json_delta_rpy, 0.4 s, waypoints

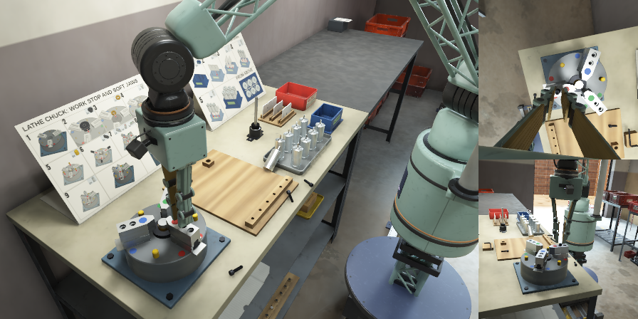R 496 756 172, 0 0 -100, 95 -32 0, 17. Base. Camera 94 1133 701, 45 -67 -58, -83 -56 1

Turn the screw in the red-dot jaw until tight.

{"arm": {"position": {"x": -0.2, "y": 0.2, "z": -19.8}}, "base": {"forward": 0.0, "left": -0.1, "turn_left": 0.0}}
